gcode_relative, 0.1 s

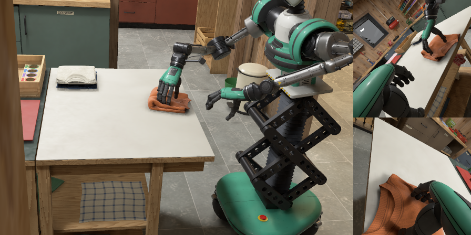R 538 -11 24, 1 1 -100, 60 80 2, 75, tips 15 2 124, 21 92 126, 4 93 125, -13 92 122, -28 94 108. L 419 260 101, 31 -17 -93, -72 60 -35, 62, tips 15 -8 124, 21 -85 126, 4 -86 125, -13 -86 122, -28 -88 109. Base. Camera 978 1721 855, -23 -86 -46, -97 22 9

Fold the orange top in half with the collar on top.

T1 G91 G1 X0.3 Y0.7 Z0.3 A0.3 B-0.2 C-1.0 S74.1
T2 G91 G1 X0.0 Y0.0 Z0.0 A0.0 B0.0 C0.0 S62.4
